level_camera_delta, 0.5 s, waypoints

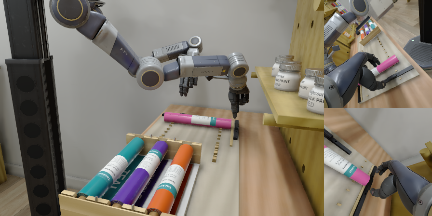R 306 306 954, 12 99 -2, 31 -2 95, 52, tips 15 13 124, 24 80 125, 7 81 125, -10 40 66, -21 39 60. L 112 257 1090, -1 100 -3, 29 4 96, 54, tips 15 -12 124, 24 -81 125, 6 -81 125, -10 -41 66, -21 -39 59. Base. Camera 395, 1 29 96, 100 -2 0

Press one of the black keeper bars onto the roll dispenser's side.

R511553497500500500501t500500500i500500500m500500500r500500500l500500500 L500500500500500500499t499500500i500500500m500500500l500500500 B500500500
